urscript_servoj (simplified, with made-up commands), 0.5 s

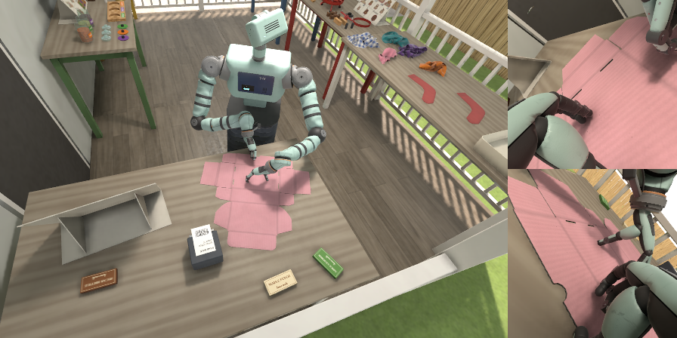R joints 40 19 -59 123 37 -111 89, 382 34 808, 11 4 -99, 91 39 12, 27, tips 13 12 91, 13 67 92, 5 36 63. L joints 53 34 -35 86 98 -84 -14, 533 82 813, 1 -1 -100, -20 98 -1, 81, tips 13 11 103, 18 -89 104, 3 -89 104. Torso joints 205. Base. Camera 1263 75 1839, -61 -2 -79, -12 99 7
right: servoj([0.6985, 0.3289, -1.0249, 2.1437, 0.6506, -1.9366, 1.5530])
right: rq_move(169)
right: set_thumb([0.013, 0.012, 0.091])
right: set_index([0.013, 0.067, 0.092])
right: set_middle([0.005, 0.036, 0.063])
left: servoj([0.9165, 0.5942, -0.6194, 1.4968, 1.7104, -1.4657, -0.2465])
left: rq_move(0)
left: set_thumb([0.013, 0.011, 0.103])
left: set_index([0.018, -0.089, 0.104])
left: set_middle([0.003, -0.089, 0.104])
set_torso([0.205])
set_base([0.000, 0.000, 0.0000])

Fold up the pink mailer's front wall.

right: servoj([0.7089, 0.3476, -1.0242, 2.1088, 0.6370, -1.8639, 1.5327])
right: rq_move(166)
right: set_thumb([0.013, 0.011, 0.091])
left: servoj([0.9266, 0.5857, -0.6380, 1.4729, 1.7033, -1.4794, -0.2403])
left: set_thumb([0.013, 0.010, 0.103])
left: set_middle([0.003, -0.090, 0.107])
set_base([0.000, 0.000, -0.0003])
